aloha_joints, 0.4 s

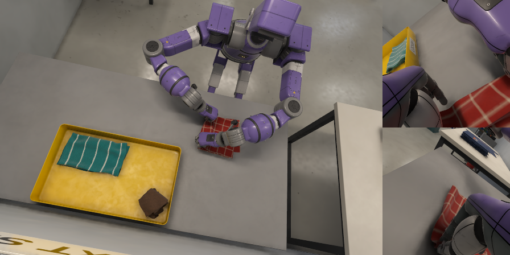R joints 109 60 -78 115 106 -63 -43, 437 -127 825, 0 0 -100, -3 100 0, 0, tips 14 40 125, 17 54 126, 6 45 63, -10 43 55. L joints 118 7 -83 62 103 -62 -39, 577 -122 831, 1 1 -100, -3 100 1, 31, tips 15 -15 125, 15 -79 126, 6 -43 74, -10 -40 66. Torso joints 291. Base. Camera 939 -240 1882, -38 4 -93, -20 97 12
[2.055, 0.119, -1.454, 1.090, 1.791, -1.077, -0.675, 0.33, 0.015, -0.015, 0.125, 0.015, -0.079, 0.126, 0.006, -0.043, 0.074, -0.010, -0.040, 0.066, 1.900, 1.049, -1.353, 2.015, 1.854, -1.102, -0.744, 0.00, 0.014, 0.040, 0.125, 0.017, 0.054, 0.126, 0.006, 0.045, 0.063, -0.010, 0.043, 0.055, 0.291, 0.000, 0.000, 0.000]

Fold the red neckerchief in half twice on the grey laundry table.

[2.099, 0.164, -1.451, 1.174, 1.757, -1.058, -0.517, 0.33, 0.015, -0.015, 0.125, 0.015, -0.078, 0.126, 0.006, -0.043, 0.074, -0.010, -0.041, 0.065, 1.899, 1.048, -1.355, 2.015, 1.851, -1.101, -0.743, 0.00, 0.017, 0.067, 0.113, 0.021, 0.027, 0.113, 0.006, 0.045, 0.063, -0.010, 0.043, 0.056, 0.291, 0.000, 0.000, 0.000]
